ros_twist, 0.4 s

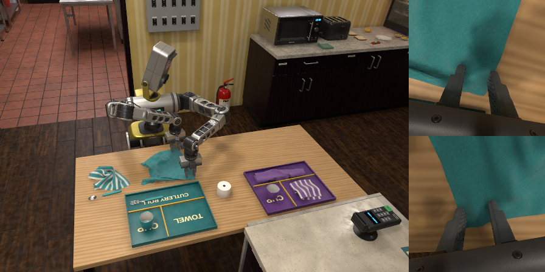R 260 89 15, 1 0 -100, 16 -99 0, 31. L 494 116 14, -1 0 -100, -1 100 0, 31. Base. Camera 1707 -229 1178, -77 26 -58, 29 95 4

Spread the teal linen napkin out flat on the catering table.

right_twist: {linear: {x: 0.001, y: -0.001, z: -0.010}, angular: {x: 0.00, y: 0.00, z: 0.00}}
right_gripper: {position: 0.031}
left_twist: {linear: {x: 0.000, y: 0.000, z: -0.008}, angular: {x: 0.00, y: 0.00, z: -0.01}}
left_gripper: {position: 0.031}
cmd_vel: {linear: {x: 0.000, y: 0.000}, angular: {z: 0.000}}
